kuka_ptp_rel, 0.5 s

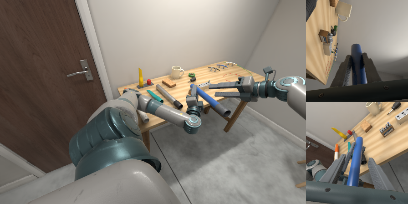R joints 87 -15 -86 47 136 -52 172, 606 402 1029, -25 84 -48, 65 -22 -73, 62. L joints 31 59 -57 127 -39 -106 23, 587 508 975, 68 72 9, -35 23 91, 31. Torso joints 659. Camera 93 80 1393, 34 68 -65, 90 -44 0

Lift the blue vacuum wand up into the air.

R: PTP_REL {A1 0.72, A2 0.01, A3 -2.18, A4 0.13, A5 2.81, A6 1.12, A7 -0.78}
L: PTP_REL {A1 -0.08, A2 -0.01, A3 -0.15, A4 -0.38, A5 -0.62, A6 0.12, A7 0.19}
L: GRIP(0.0)
